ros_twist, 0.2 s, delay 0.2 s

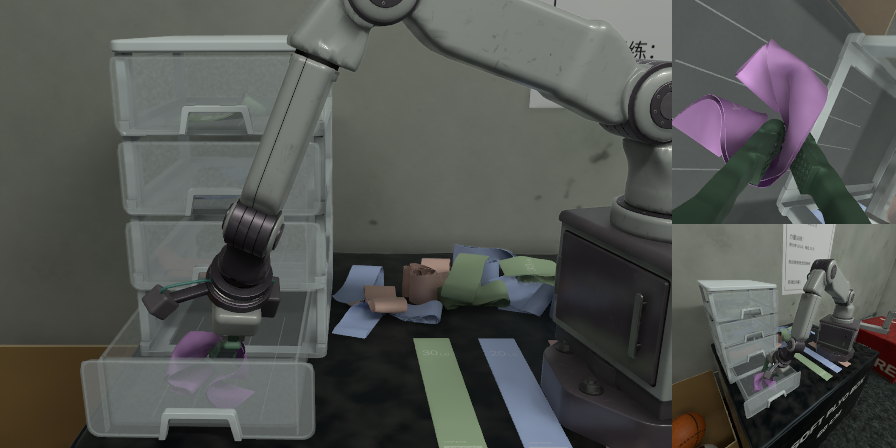R 470 -152 665, 12 -56 -82, -11 -83 55, 2. Camera 521 572 1027, -24 -93 -29, -97 25 0

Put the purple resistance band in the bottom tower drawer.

twist: {linear: {x: 0.000, y: 0.000, z: -0.005}, angular: {x: 0.00, y: 0.00, z: 0.00}}
gripper: {position: 0.006}
